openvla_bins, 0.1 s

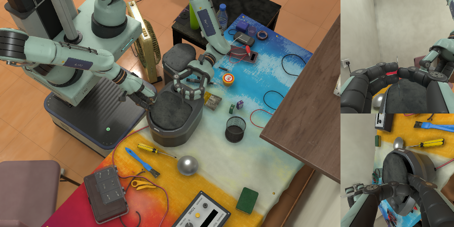R -61 -40 1676, 70 54 47, -61 11 79, 0, tips 0 16 146, 15 28 187, -15 29 184. L 49 -76 1612, -55 73 -41, -83 -47 29, 0, tips 0 11 158, 15 -7 160, -15 -7 160. Camera 2341, -4 -46 -89

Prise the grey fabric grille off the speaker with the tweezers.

127 126 129 128 128 128 0 128 128 128 128 128 128 128 128 128 128 128 128 128 128 128 0 128 128 128 128 128 128 128 128 128
